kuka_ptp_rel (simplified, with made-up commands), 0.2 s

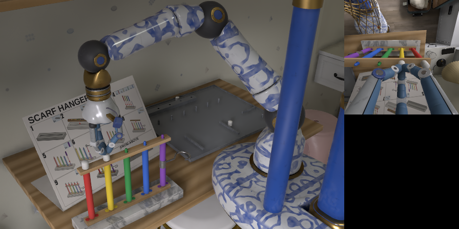R joints -31 38 56 81 -29 78 28, 257 461 251, -4 0 -100, 51 86 -2, 0, tips 0 -7 147, 7 4 147, -6 3 147. Torso joints 587. Base. Camera -531 822 834, 70 -51 -49, -59 -81 0

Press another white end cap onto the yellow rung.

PTP_REL {A1 -0.28, A2 0.56, A3 -0.45, A4 0.39, A5 -0.35, A6 -0.83, A7 0.17}
GRIP(0.1)
SET_thumb({thumb_x 0.0, thumb_y 1.9, thumb_z -0.3})
SET_index({index_x -1.7, index_y -1.3, index_z -1.1})
SET_middle({middle_x 2.1, middle_y -1.3, middle_z -1.9})
